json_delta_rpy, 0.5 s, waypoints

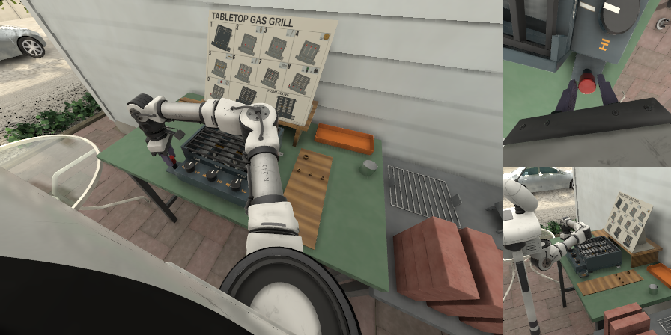R 529 513 931, 0 0 -100, -88 -48 0, 38. Base. Head 24 50. Camera 240 31 1425, 59 26 -77, 41 -91 0

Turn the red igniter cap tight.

{"arm": {"position": {"x": -0.4, "y": -0.2, "z": 1.8}, "rotation": {"roll": 0.0, "pitch": 0.1, "yaw": 60.9}}, "base": {"forward": 0.0, "left": 0.2, "turn_left": 0.0}}
